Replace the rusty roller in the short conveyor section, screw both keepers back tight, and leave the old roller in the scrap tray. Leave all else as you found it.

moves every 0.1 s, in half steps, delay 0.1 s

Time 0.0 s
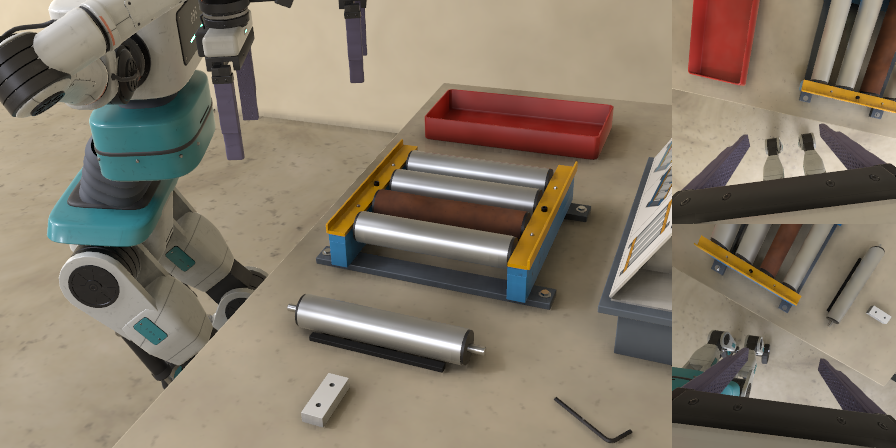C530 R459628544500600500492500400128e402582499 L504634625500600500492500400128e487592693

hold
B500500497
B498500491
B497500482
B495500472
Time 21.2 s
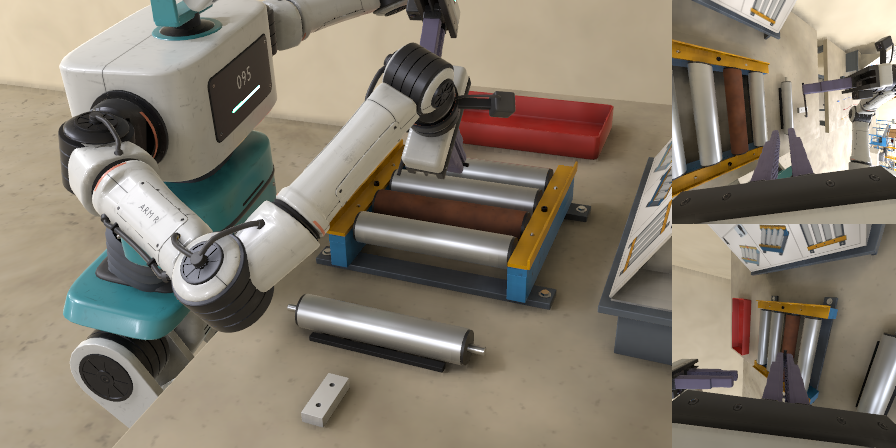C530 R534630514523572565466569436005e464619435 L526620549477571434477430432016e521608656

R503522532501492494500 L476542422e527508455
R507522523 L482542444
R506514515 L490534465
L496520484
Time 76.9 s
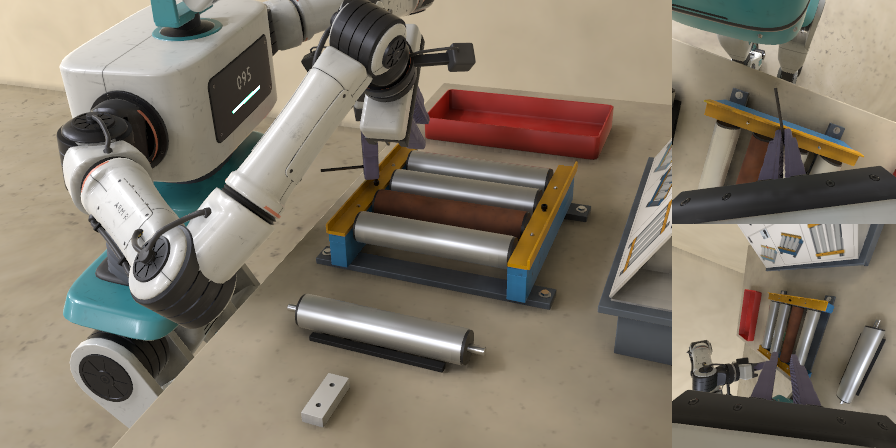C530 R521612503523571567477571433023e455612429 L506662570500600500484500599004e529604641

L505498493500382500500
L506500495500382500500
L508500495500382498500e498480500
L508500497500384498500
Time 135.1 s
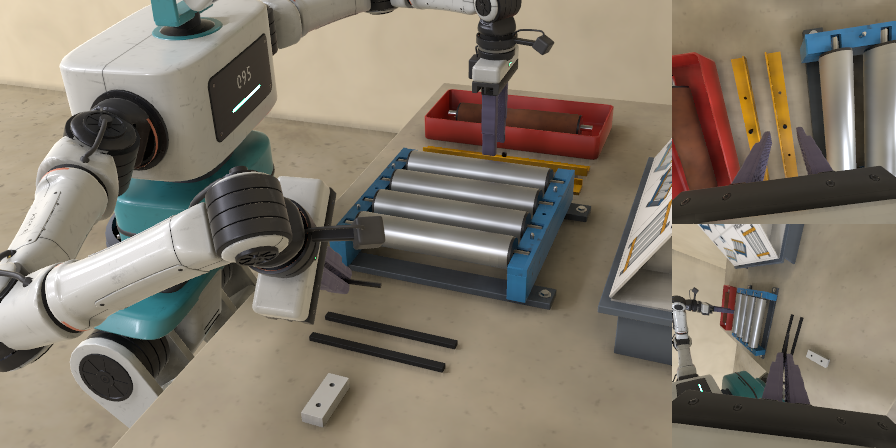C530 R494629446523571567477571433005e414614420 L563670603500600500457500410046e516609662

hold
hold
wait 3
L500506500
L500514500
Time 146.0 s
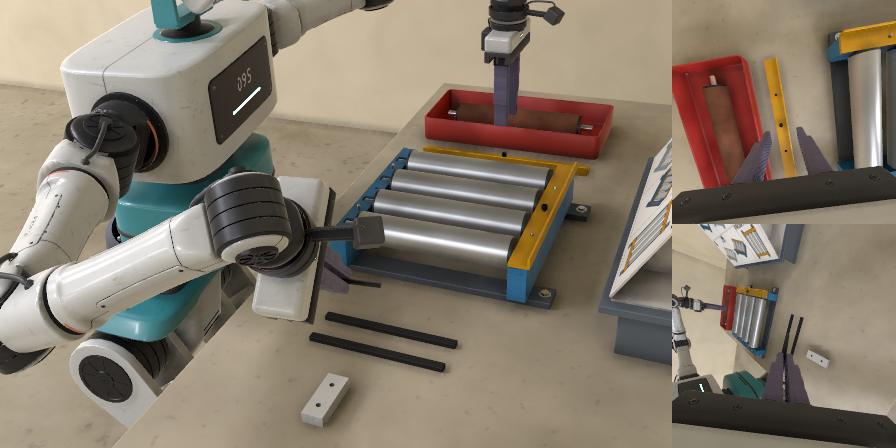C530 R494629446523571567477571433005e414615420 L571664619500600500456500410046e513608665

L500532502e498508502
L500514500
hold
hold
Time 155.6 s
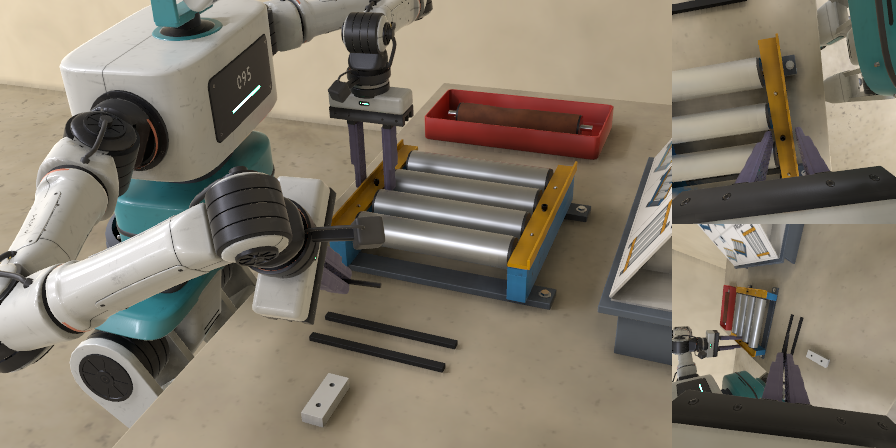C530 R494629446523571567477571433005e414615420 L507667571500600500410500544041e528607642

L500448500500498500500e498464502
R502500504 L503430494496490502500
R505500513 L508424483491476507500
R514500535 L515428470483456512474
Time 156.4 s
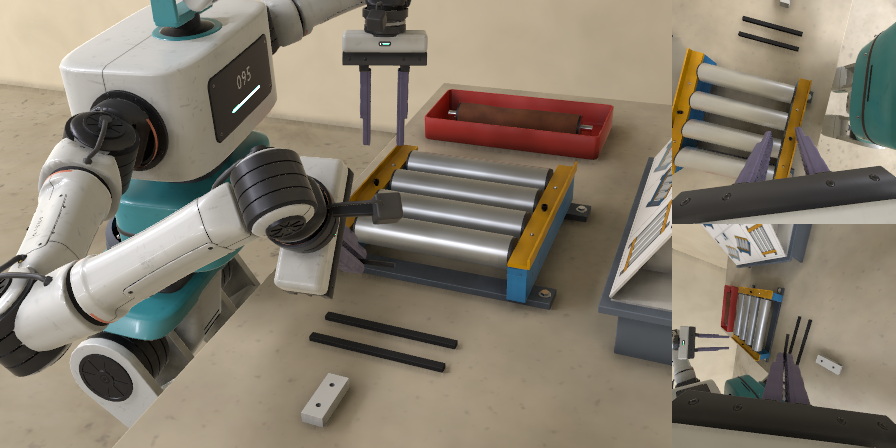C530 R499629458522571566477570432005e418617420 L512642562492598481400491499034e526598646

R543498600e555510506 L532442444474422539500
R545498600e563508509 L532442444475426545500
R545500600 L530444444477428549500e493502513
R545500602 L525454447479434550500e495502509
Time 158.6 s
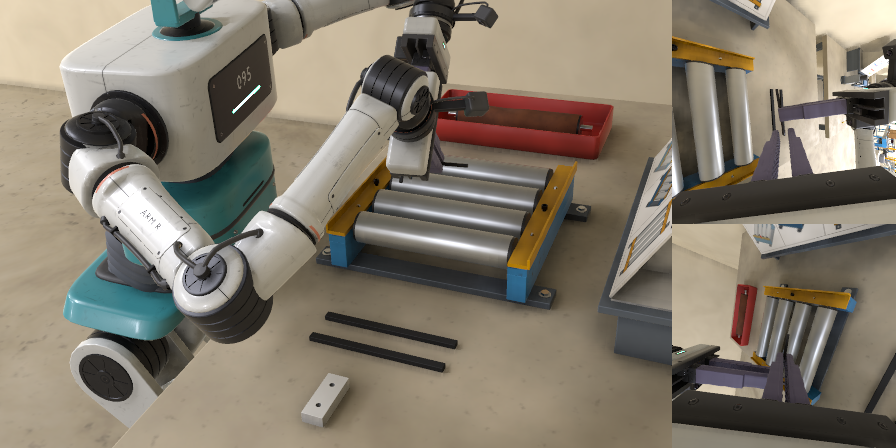C530 R528635524523571567477571433005e463623435 L520631529477571433477429433015e526603646

L491524477
L494518483
L495512488
L497506494
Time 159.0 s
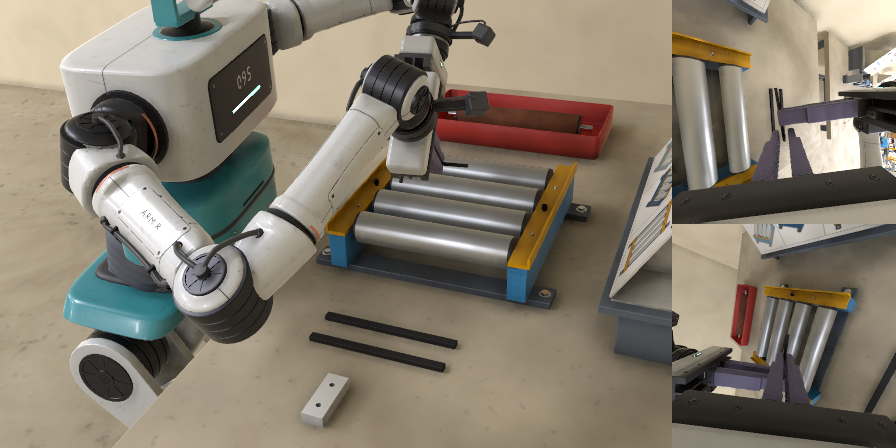C530 R528635524523571567477571433005e463623435 L518636524477571433477430433015e528604642

hold
hold
L500500500500500500484
hold
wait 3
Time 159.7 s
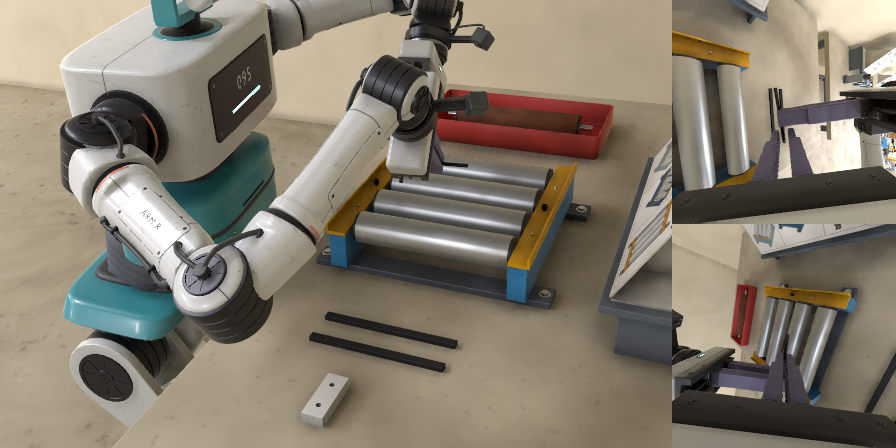C530 R528635524523571567478571433005e463623435 L518637523477571433477429433015e529604642

L500500500
hold
hold
R500500500500500500517
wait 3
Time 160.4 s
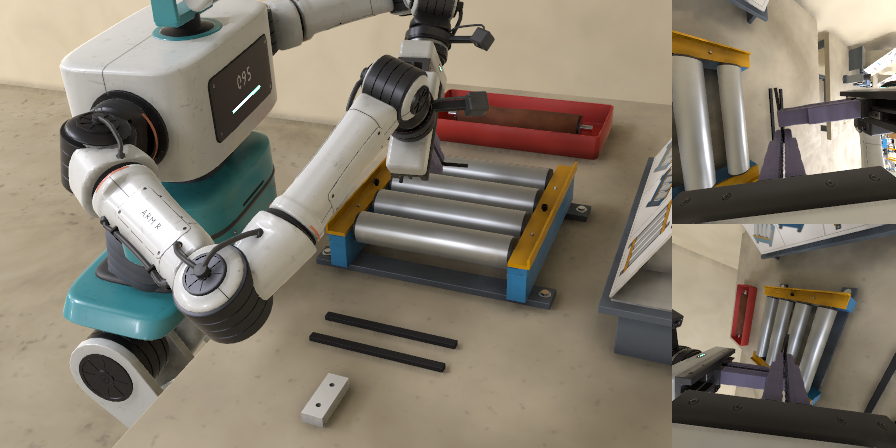C530 R528635524523571567478571433005e463623435 L518637523477571433477429433004e529604642

hold
hold
R499494494
R500484484
R498468466
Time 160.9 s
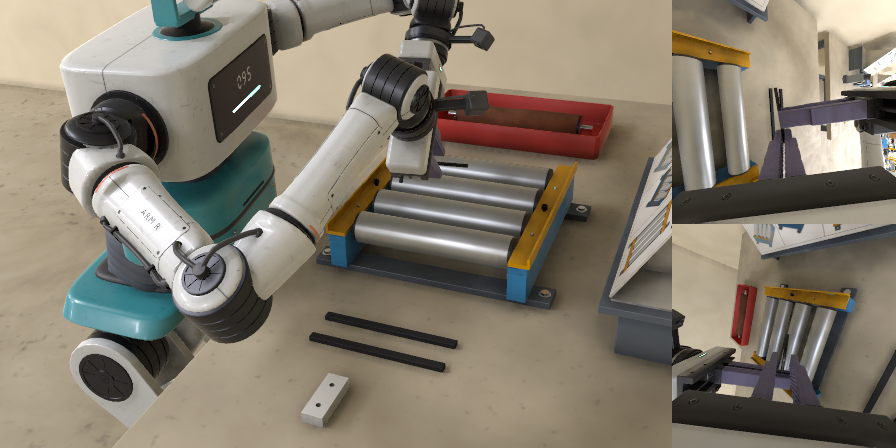C530 R528634523523571567477571433022e463622435 L518637523477571433477429433004e529604642

R496446444
R494430428 L506500501
R496424424 L519500504500498502500
R497434434 L537502510507490507500
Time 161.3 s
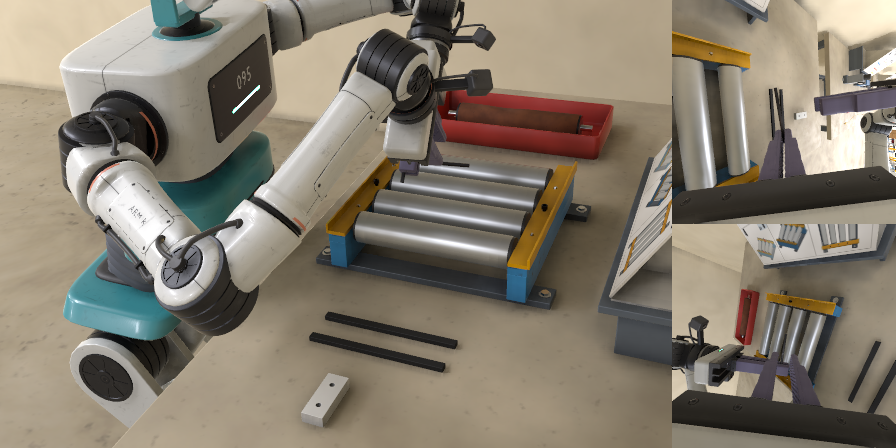C530 R527621510523571567478571433022e460618432 L519637524477571433477429433004e529604642

R497452452 L558504516516478514500
R497472470 L573506522529462523500e504468483
R499490488 L581508526540444532500
R500498498 L585506527546430535500
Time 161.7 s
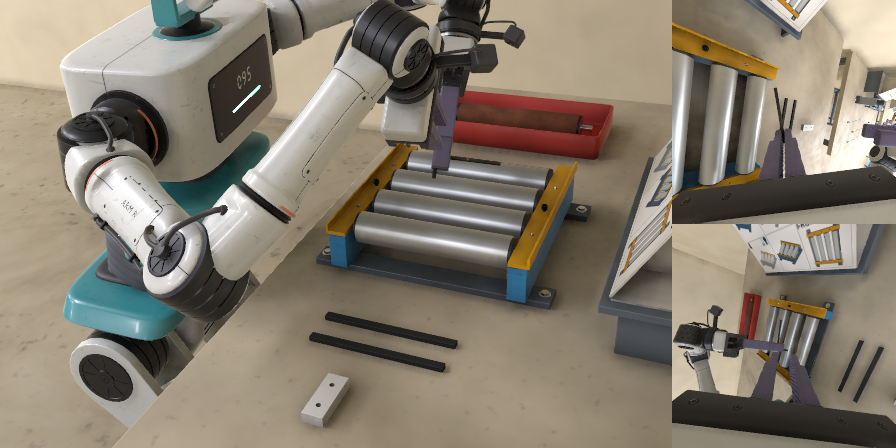C530 R526613501523571567478571433022e459612430 L530638527479576439497437423004e529602640

L586508529548424533500
L586508529547418529500
L586506529545416523500e503450437
L586506529544414517500e501452432
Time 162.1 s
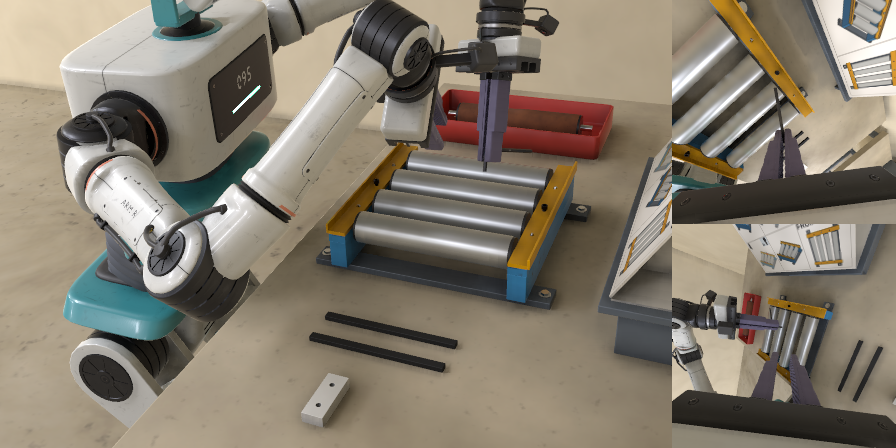C530 R526612501523571567477570433022e459612431 L549640533487590459555472421004e531592629

L584508529542410514500e500462426
L573516526539412508500e498472426
L559528524536416500500e497484432
L538532516530428497500e498494444
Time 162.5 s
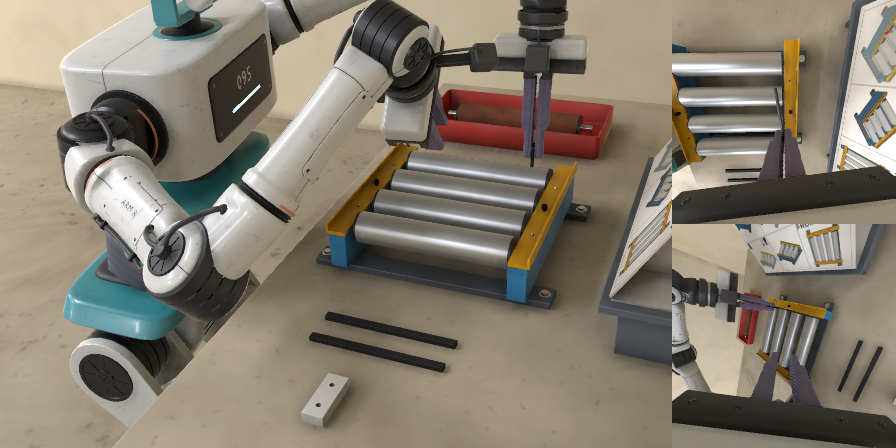C530 R526612501523571567477570433022e459612430 L566642539494598483595500469004e531584614

L519532510522448496500e498500462
L507524505512468497500e500500478
L502512502
L500502500500498500500
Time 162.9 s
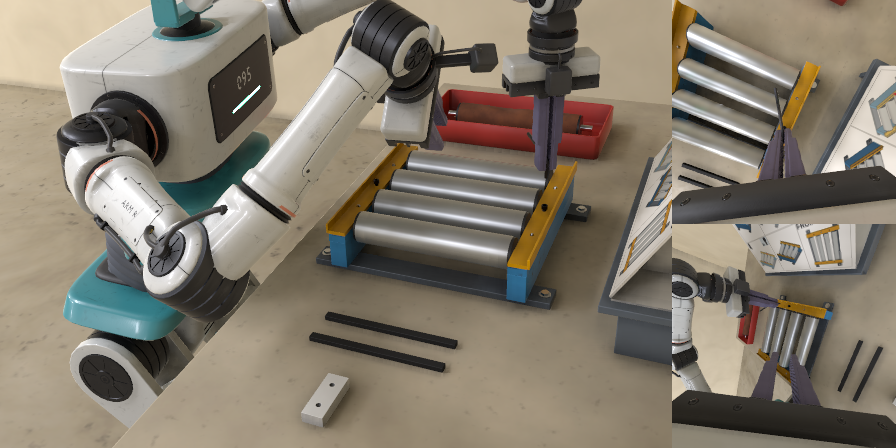C530 R526612501523571567477571433022e459612431 L572649541500600500599500511004e530583605

hold
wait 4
L500504498
L500512498
L500522500
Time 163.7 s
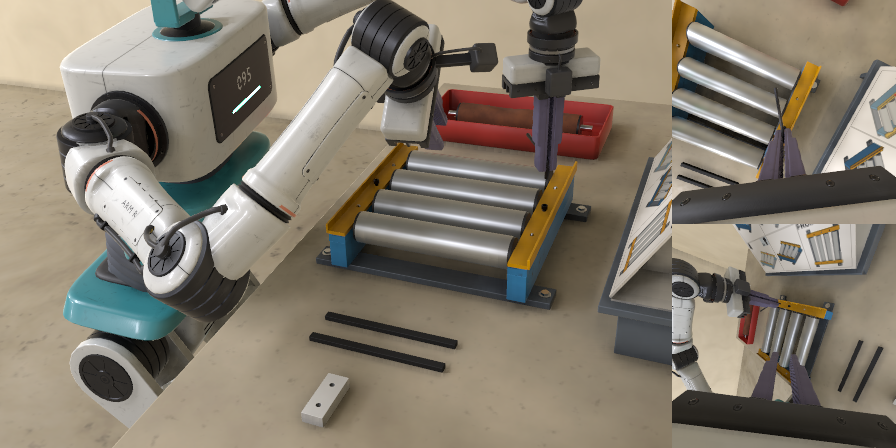C530 R526612501523571567478571433022e459612431 L571649541500600499599500511004e530584604

L500530500
L500536500
L500538500
L500532500
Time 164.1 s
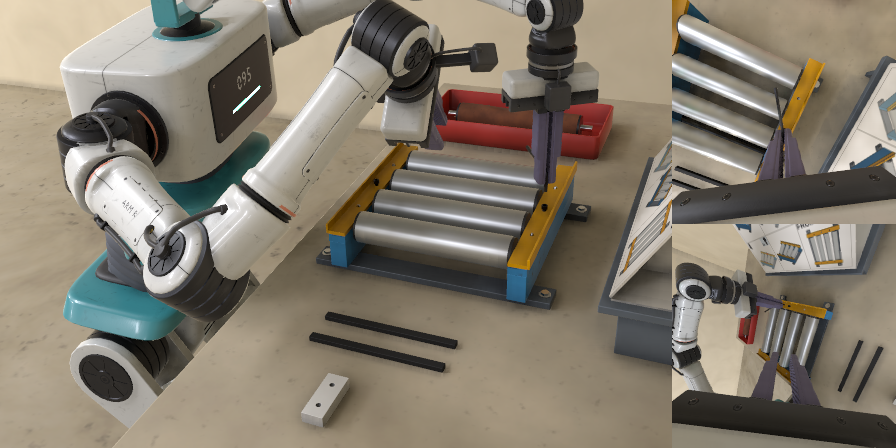C530 R526612501523571567478571433022e459612431 L571654541500600500599500511004e531586605

L500524500
L500514500
L500508500
L500508500
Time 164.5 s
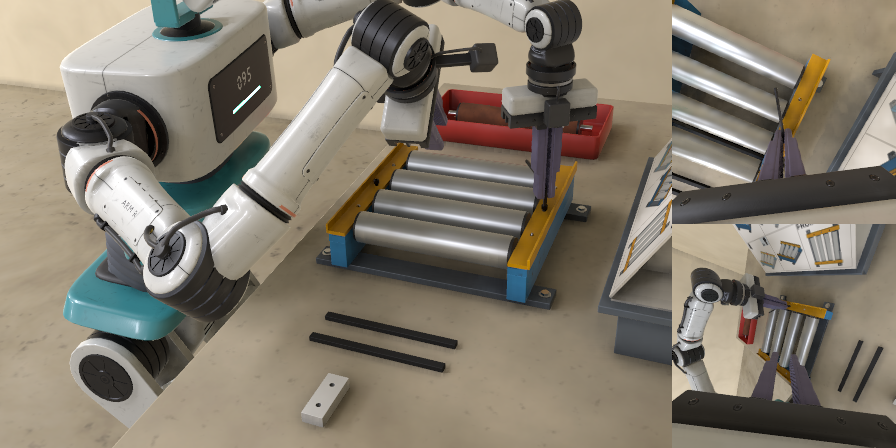C530 R526612501523571567477571433022e459612431 L571660541500600500599500511004e532589605

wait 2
L500504500
L500498500502504500500
L500498500502524500500
L502498500500540500500
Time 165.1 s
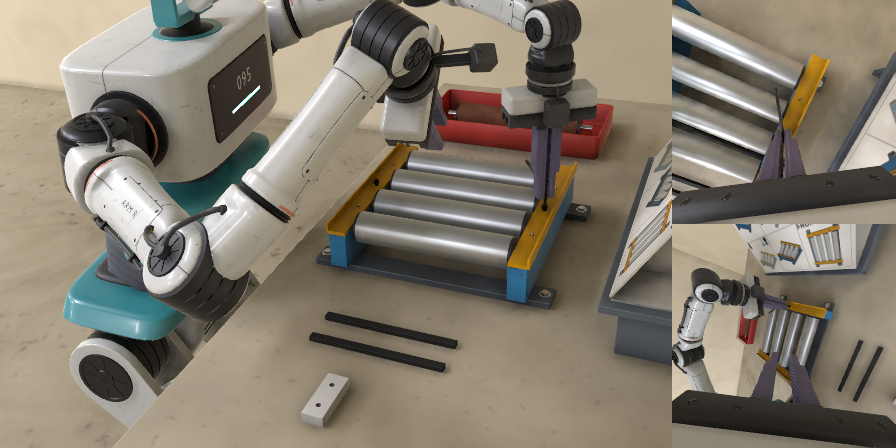C530 R526612501523571567477571433022e459612431 L571660541500600500600500510004e532589605

L502500500500530500500
L502504500
L500506498
L500508500
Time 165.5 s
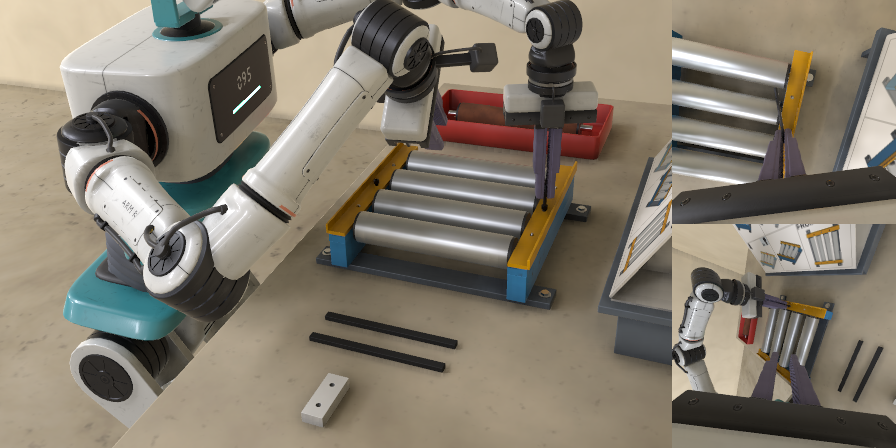C530 R526612501523571567477571433022e459612431 L572660541500600500600500490004e532590605

Le500496498
hold
hold
hold
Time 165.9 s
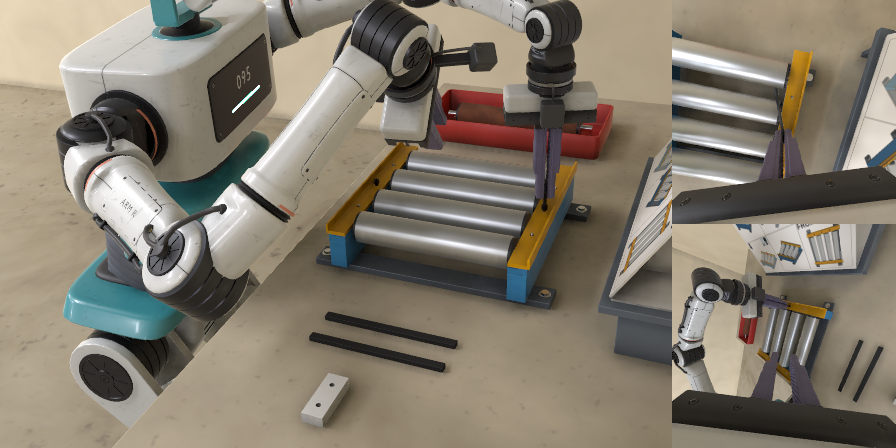C530 R526612501523571567478571433022e459612430 L572660541500600500600500490004e532589605

L500502500
L500498500500504502500
L502498500500524502500
L502498498500540500500
L502502498500530500500
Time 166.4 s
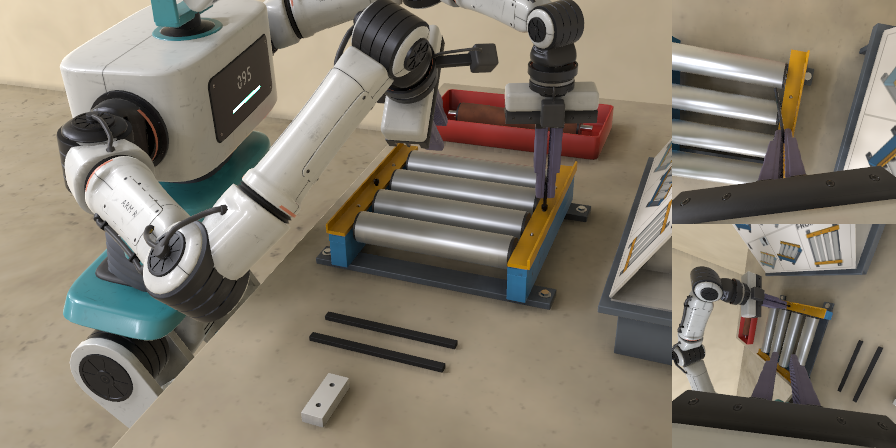C530 R526612501523571567477571433022e459612430 L572660541499600500599501486004e532590605

L500504500
L500506500
L500508500
hold
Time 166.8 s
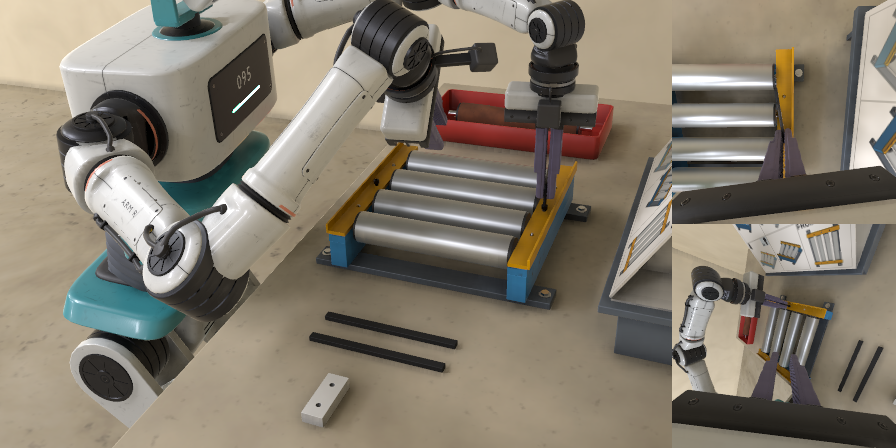C530 R526612501523571567478571433022e459612431 L572660541500600500595500469004e532590605

hold
L500502500
L500498500500504500500
L500498498500522500500
L502498498500540500500
L502502500500530500500
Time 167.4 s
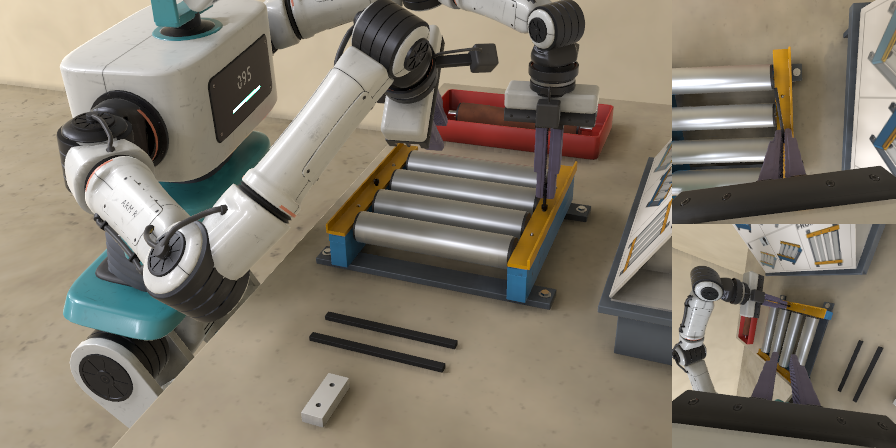C530 R526612501523571567477571433022e459612430 L572660541500600500594500466004e532591605

L500504500
L500506500
L500506500500500500500
hold
hold
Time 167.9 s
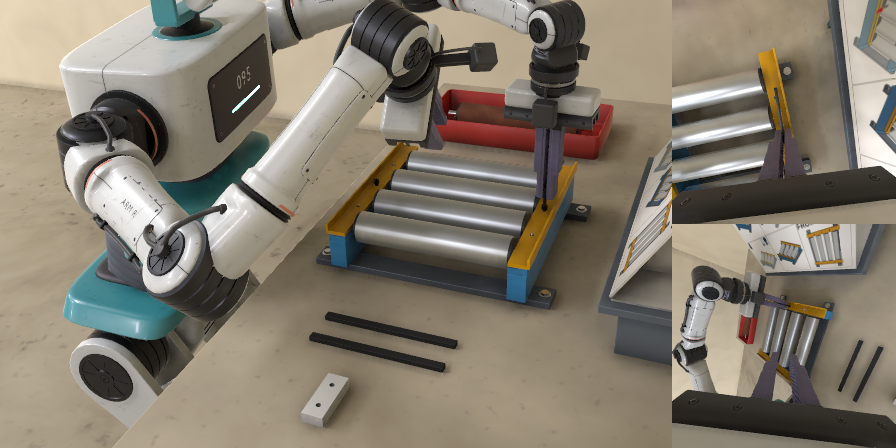C530 R526612501523571567478571433022e459612431 L573660541500600500587500450004e533591605

L500502500
L500498500500504500500
L500498498500522500500e498494498
L502498498500540500500
L502500498500530500500
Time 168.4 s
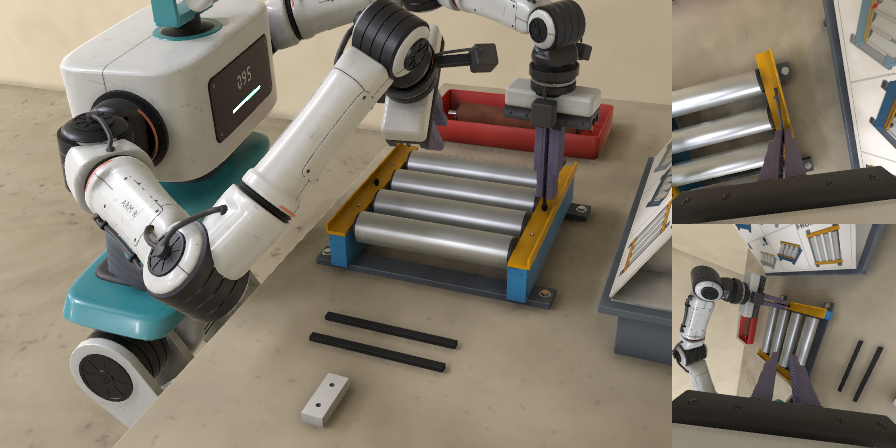C530 R526612501523571567477571433022e459612430 L572660541500600500585500447004e533591604

L500504500
L500506500
L500508500
hold
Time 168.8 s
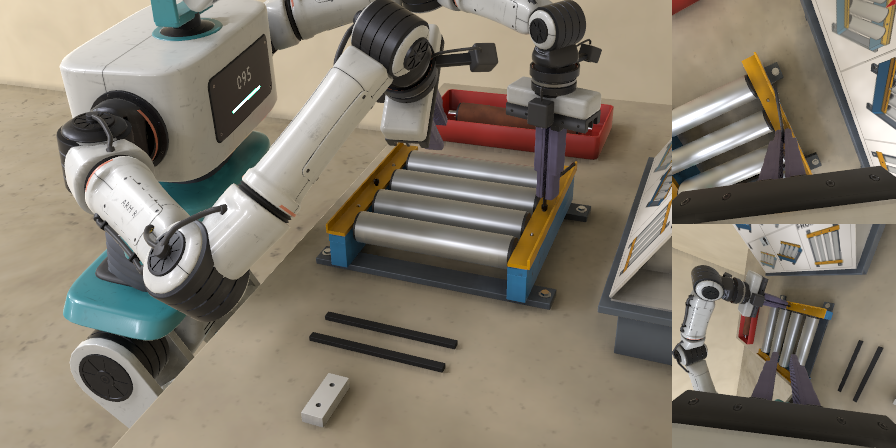C530 R526612501523571567477571433022e459612431 L573660541500600500575500434004e533591604

hold
L500502498500526500500
L502500496500554500500
L501500494500582502500e501506490
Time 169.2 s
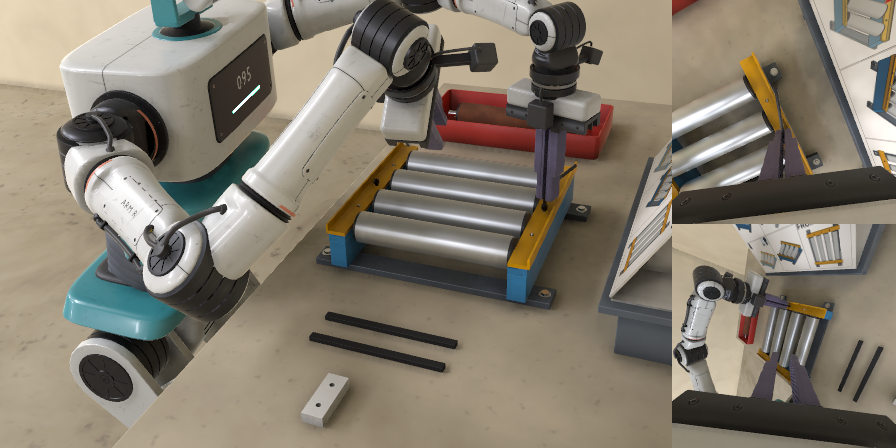C530 R526612501523571567478571433022e459612431 L573661541500600500570500428004e533592604

L501500494500604502500
L501500492500614500500
L499500492500616500500e500506496
L497500492498616500500e502502496
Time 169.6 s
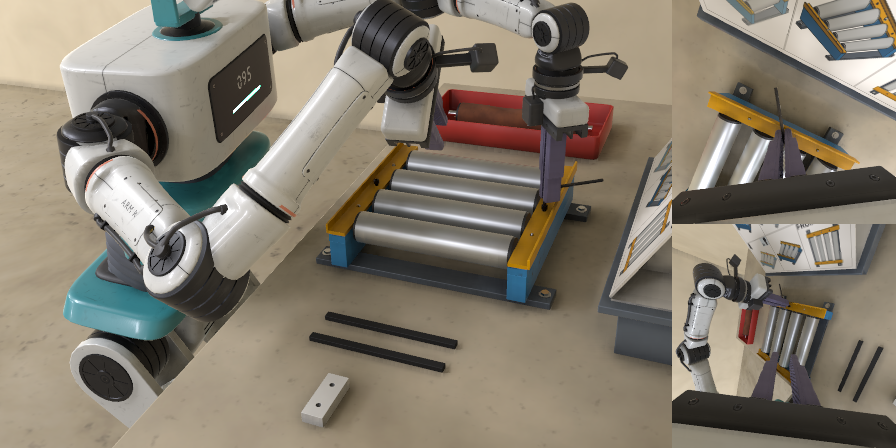C530 R526612501523571567477571433022e459612431 L573661539500600501504501400004e533594602

L497500492498614500500e502504498
L495500494500614500500e502506498
L493500495500616500500
L494500497500616500500
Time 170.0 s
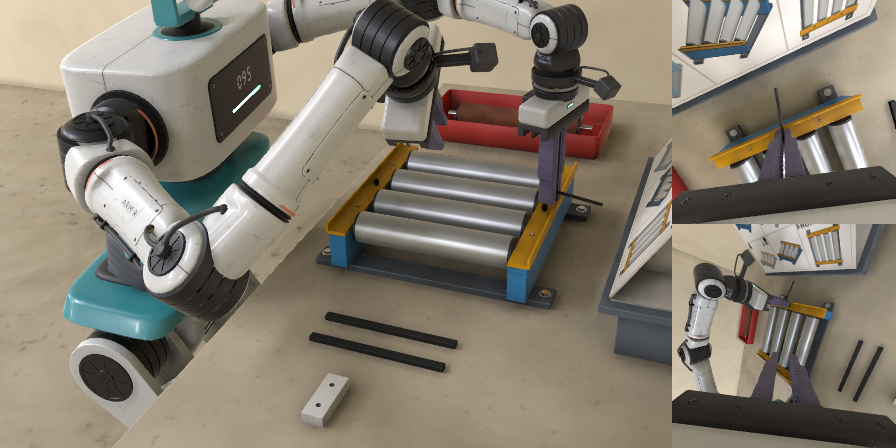C530 R526612501523571567477571433022e459612431 L573661538500600500426500432004e533595602

L494500497500614502500e500504500
L492500499500614502500
L492500501500616500500
L492500503498616500500e503504510
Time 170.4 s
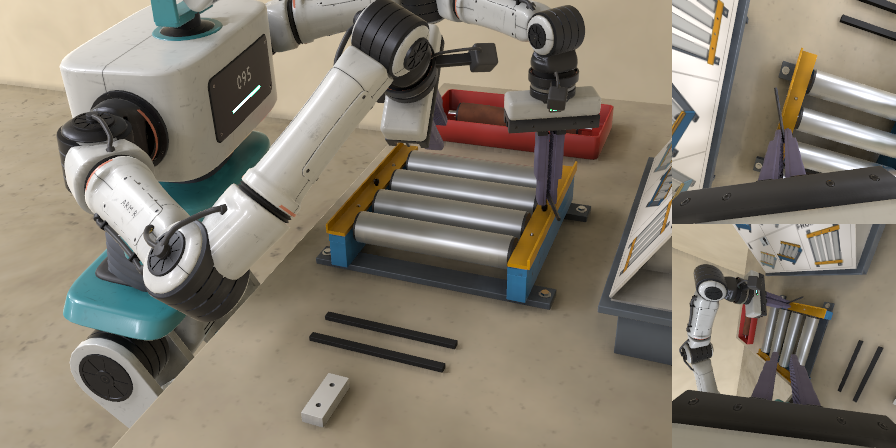C530 R526612501523571567477571433022e459612431 L571661538500600501401500513004e533596602

R500500500 L494500503500616500500e501500508
L494500505500614500500
L496500504500614500500
L499500506500616502500e501502506
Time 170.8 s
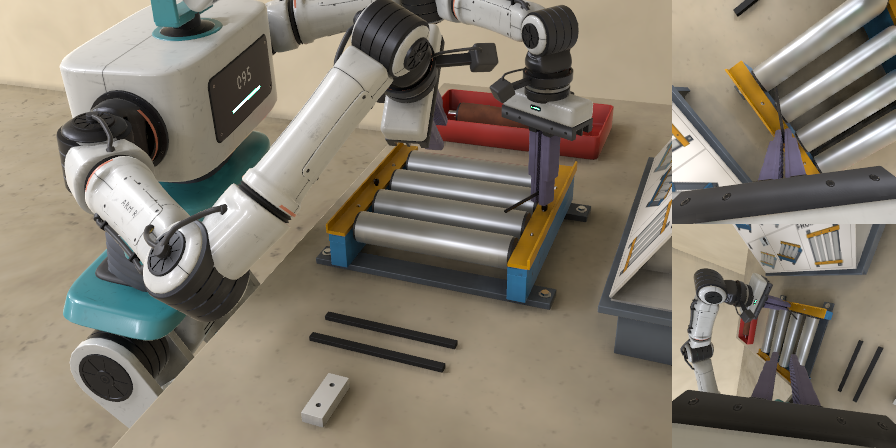C530 R526612501523571567478571433022e459612431 L570661538501600500446500584004e534597604

L499500506500616502500
L501500506500616500500
L503500506500612500500
L502500504500592500500e500498502
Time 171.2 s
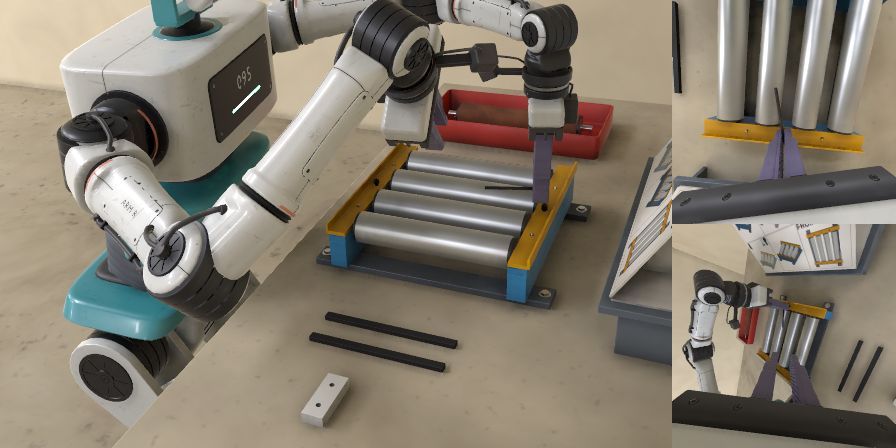C530 R526612501523571567477571433022e459612431 L570661540500600500530500595004e534599606

L502500502500566500500
L500494500498528500500
L500490498498494500500
L498488498500466500500
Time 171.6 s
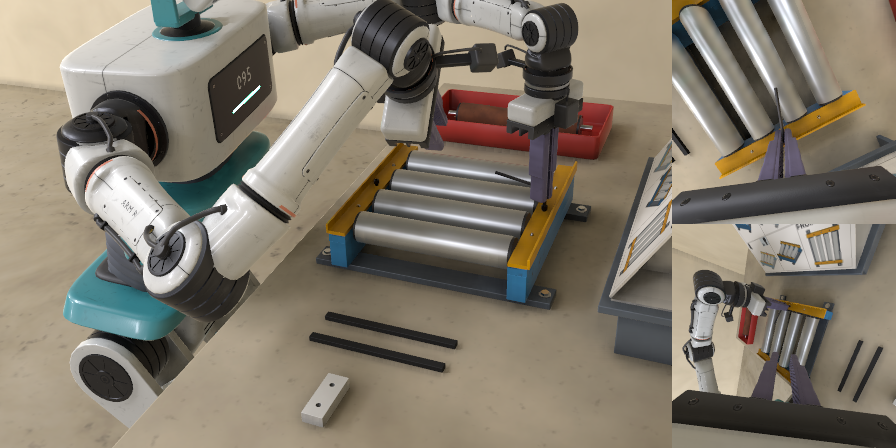C530 R526612501523571567477571433022e459612431 L570661541500600500571500570004e534599606

L498494496500444500500
L500500496500418500500
L499502494500398500500e499492492
L499502494500388500500
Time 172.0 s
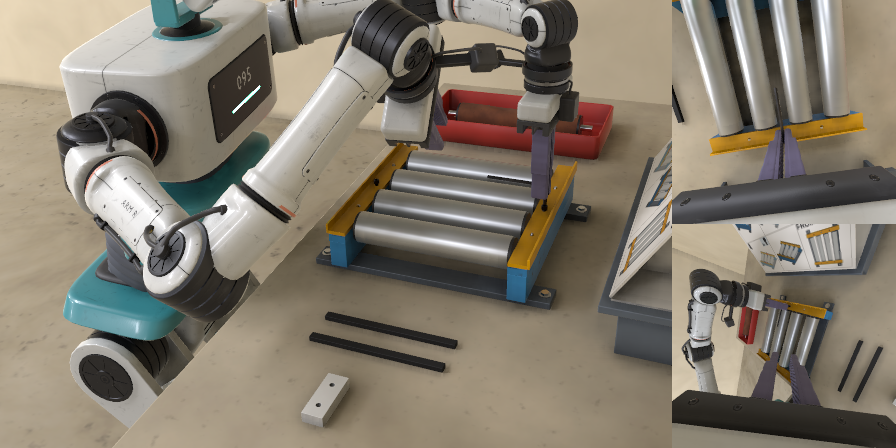C530 R526612501523571567477571433022e459612431 L570660540500600500537500593004e534598606

L499500494500384500500
L501500494500384500500e499494490
L503500494500384500500
L504500496500384500500
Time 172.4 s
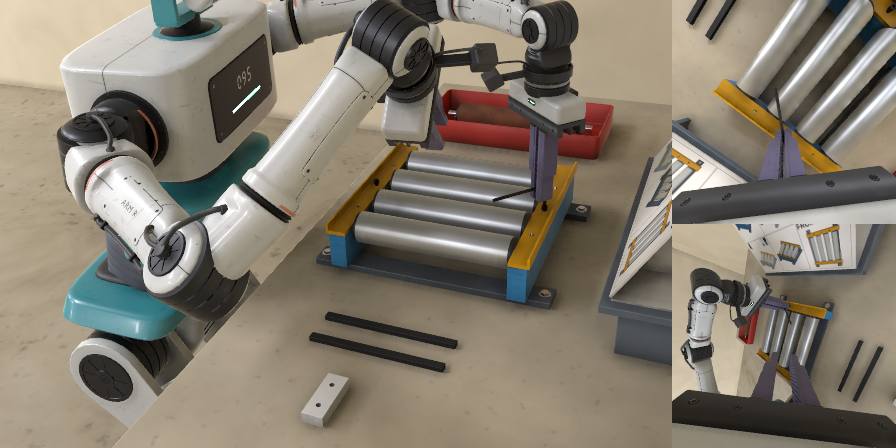C530 R526612501523571567477571433022e459612431 L570660538500600500454500589004e534597604

L506500497500384500500e499494490
L508500497500386500500
L508498497500386500500e497492492
L506500499500384500500e497492494
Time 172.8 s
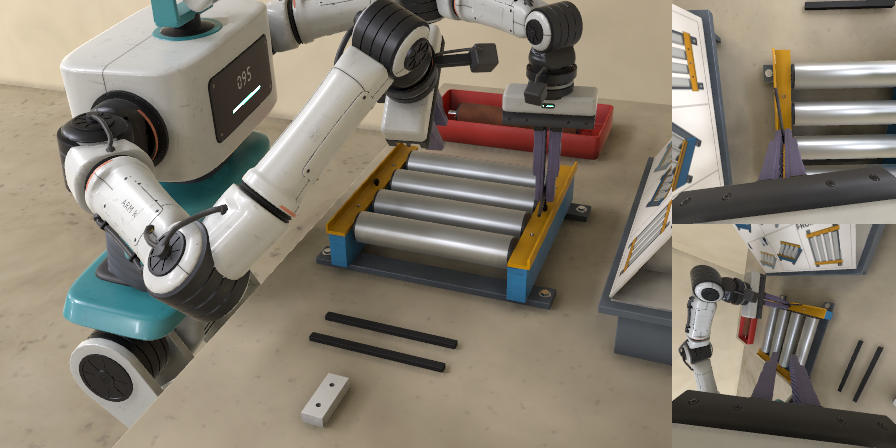C530 R526612501523571567477571433022e459612431 L571660538500600500402500522004e533596603

L506500503500384500500
L506500503500386500500
L505500506500386500500e498492500
L503500506500384500500
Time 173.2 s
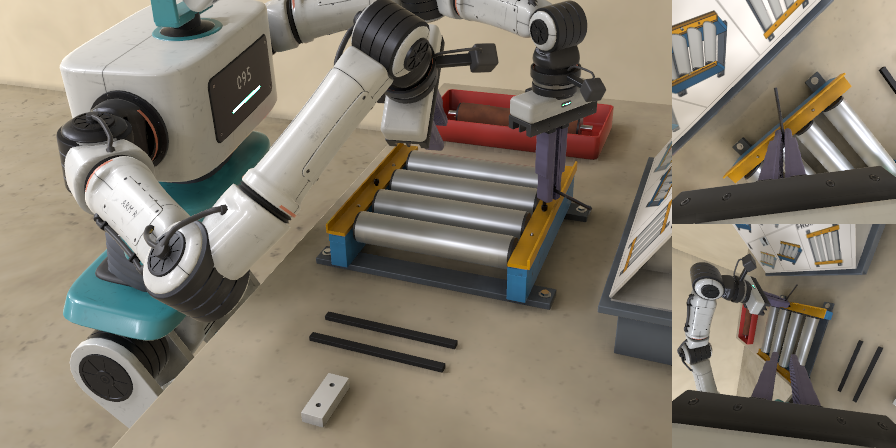C530 R526612501523571567477571433022e459612431 L573660538500600500420500440004e533595602

L503498506500384500500
L503500508500384500500e498490504
L501500508498384500500e499486508
L499500506498384500500e499490510
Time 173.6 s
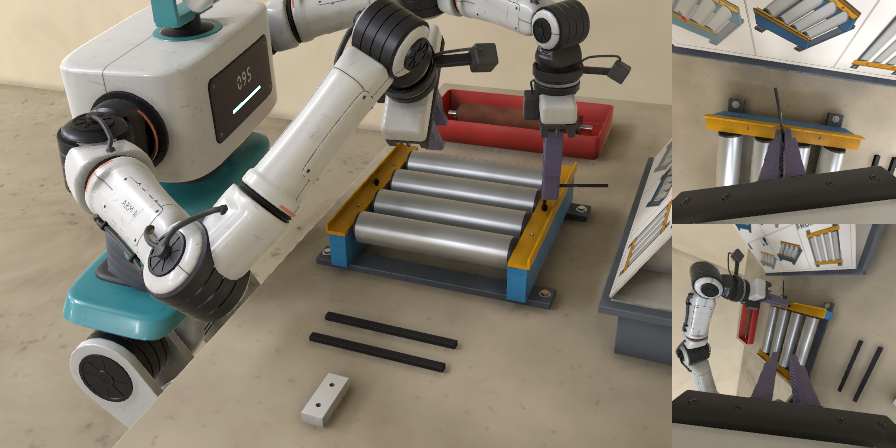C530 R526612501523571567477571433022e459612431 L573660539500600501495501400004e533593602

L497500506500386500500
L494500505500386500500
L494500505500388500500e499490506
L496500504500408500500
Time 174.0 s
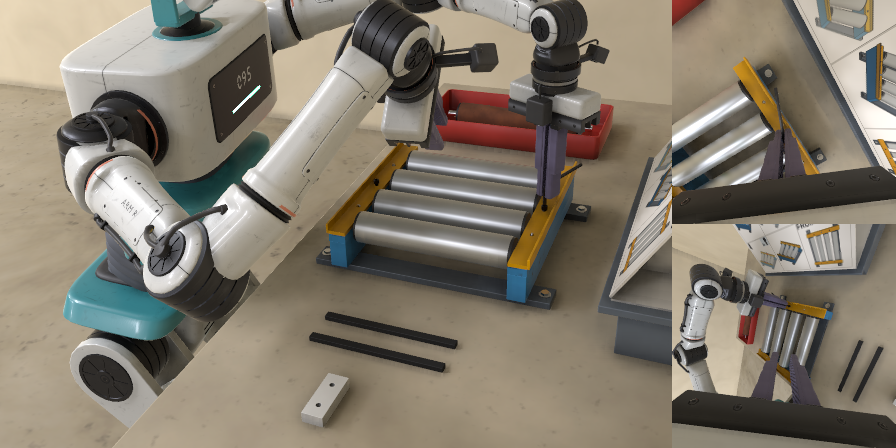C530 R526612501523571567477571433022e459612431 L573660540500600500565500424004e533591604

L496500500500432500500
L498502500500462500500
L500506500
L500508500
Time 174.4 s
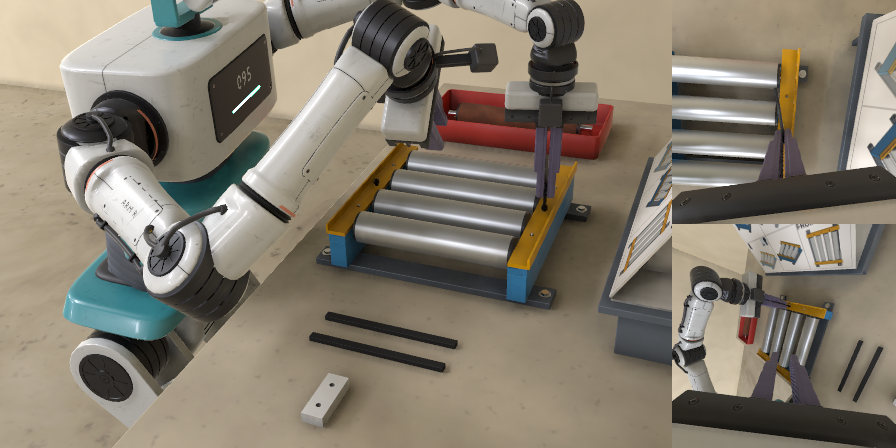C530 R526612501523571567477571433022e459612431 L572660541500600500597500477004e532590605

L500508500
L500508500
hold
hold
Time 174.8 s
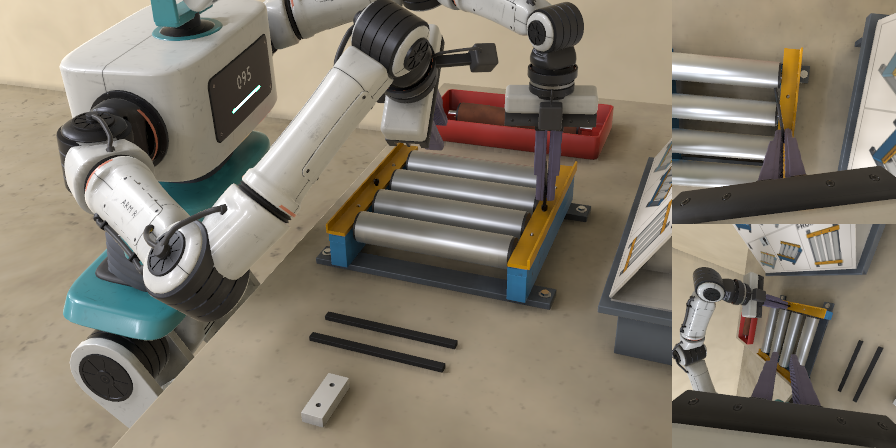C530 R526612501523571567478571433022e459612431 L572661541500600500598500478004e533591605

L502502498500526500500e498496498
L504500498500554500500
L504500496500584500500
L506500495500606500500
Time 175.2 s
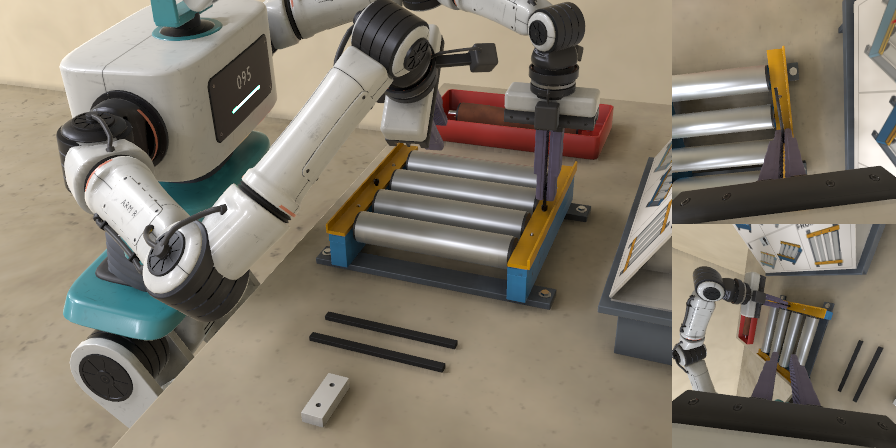C530 R526612501523571567477571433022e459612431 L572661541500600500588500453004e532590604

L503500494500616500500e501510494
L503500494500618500500
L501500492500618500500e499504494
L499500492500616500500e501504492
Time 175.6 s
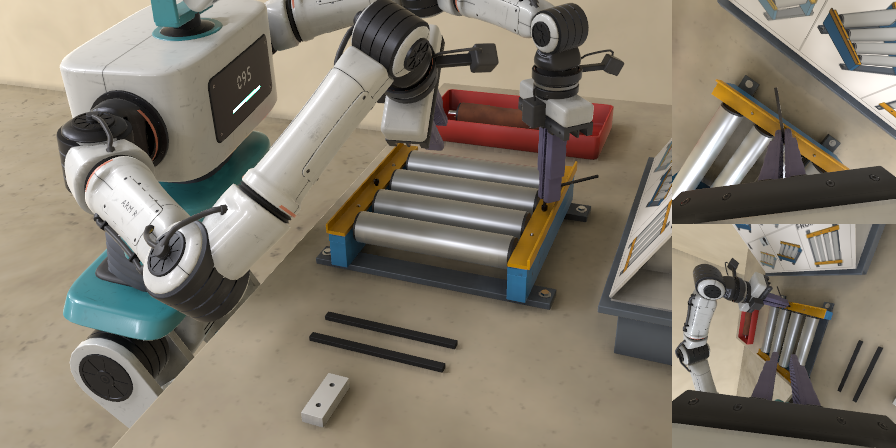C530 R526612501523571567477571433022e459612431 L573661540500600500531500405004e533593603

L499500492500616500500e501508494
L497500492500618502500e500508496
L495500492498618502500e502508498
L495500494498616500500e502506502
